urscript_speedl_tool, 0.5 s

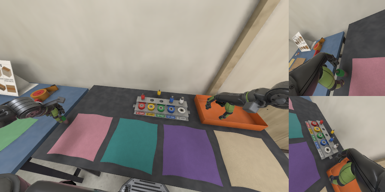R 345 379 289, 1 100 0, -41 0 91, 52, tips 15 13 125, 24 80 126, 6 81 126, -10 40 66, -21 39 59. L -487 474 326, -1 100 -1, 51 0 -86, 52, tips 14 -13 124, 23 -80 126, 7 -80 125, -10 -40 66, -22 -40 59. Base. Head 9 43. Camera 1398, 0 69 73, 100 0 0

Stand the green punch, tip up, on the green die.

speedl(in_tool([0.000, 0.000, 0.000, 0.00, 0.00, 0.00]), a=5) # right
rq_move(117) # right
set_thumb([0.000, 0.000, 0.000]) # right
set_index([0.000, 0.000, 0.000]) # right
set_middle([0.000, 0.000, 0.000]) # right
set_ring([0.000, 0.000, 0.000]) # right
set_little([0.000, 0.000, 0.000]) # right
speedl(in_tool([-0.001, 0.000, 0.016, 0.00, 0.00, 0.00]), a=5) # left
rq_move(137) # left
set_thumb([0.002, -0.012, 0.000]) # left
set_index([0.000, 0.008, 0.000]) # left
set_middle([0.000, 0.009, 0.000]) # left
set_ring([0.000, 0.000, 0.000]) # left
set_little([0.000, 0.000, 0.000]) # left
set_base([0.000, 0.000, 0.000])
set_head([0.00, 0.00])
